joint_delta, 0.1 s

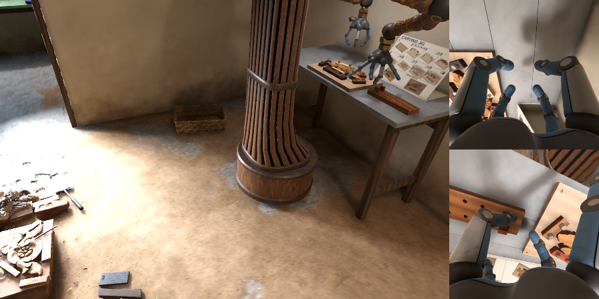R joints 66 83 -129 129 60 -66 7, 423 -283 89, -4 2 -100, 42 91 0, 43, tips 0 -34 179, 146 0 158, 0 29 178, -146 0 158. L joints 44 71 -99 95 70 -83 -80, 687 193 142, 0 0 -100, 70 71 0, 67, tips 0 43 179, 43 0 179, 0 -44 179, -44 0 179. Torso joints 464. Base. Camera -1059 -1568 808, 31 75 -58, 93 -37 1

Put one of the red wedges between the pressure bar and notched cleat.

R502536476497498539369491t500505499i500500500m500497499r501500501 Lt500500500i500500500m500500500r501500500 B500500500
